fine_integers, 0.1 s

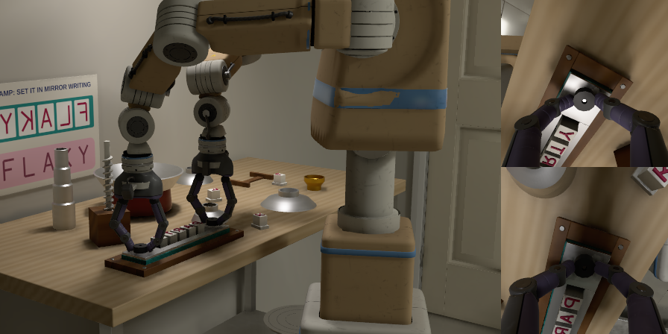R 339 -50 824, 0 0 -100, -98 18 0, 20, tips 0 -19 145, 0 18 146. L 440 157 824, -1 0 -100, 100 8 -1, 21, tips 0 19 145, 0 -19 146. Base. Camera 19 1517 1280, 15 -97 -21, -99 -15 1
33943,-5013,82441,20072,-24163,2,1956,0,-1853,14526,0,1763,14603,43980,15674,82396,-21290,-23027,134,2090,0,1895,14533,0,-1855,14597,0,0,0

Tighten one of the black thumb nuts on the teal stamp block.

33900,-5078,82406,13922,-28147,-6,501,0,158,13649,0,-1192,13213,44034,15721,82470,-26092,-17453,122,617,0,-106,13633,0,1143,13093,-2,-2,1
